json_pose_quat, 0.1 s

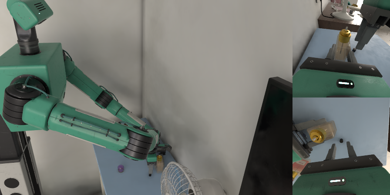R 547 -44 51, -1 1 -100, -3 -100 -1, 36. L 604 -9 34, 4 -96 -27, -100 -4 0, 36. Base. Camera 374 -1012 975, 13 88 -46, 99 -14 1
{"right": {"position": [0.547, -0.044, 0.051], "rotation": [0.005, -1.000, 0.016, 0.005], "gripper": 0.036}, "left": {"position": [0.604, -0.009, 0.034], "rotation": [0.419, 0.575, -0.550, 0.437], "gripper": 0.036}, "base": [0.000, 0.000, 0.000]}

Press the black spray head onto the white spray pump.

{"right": {"position": [0.548, -0.044, 0.049], "rotation": [0.006, -1.000, 0.012, 0.004]}, "left": {"position": [0.604, -0.009, 0.033], "rotation": [0.419, 0.576, -0.551, 0.435], "gripper": 0.026}}
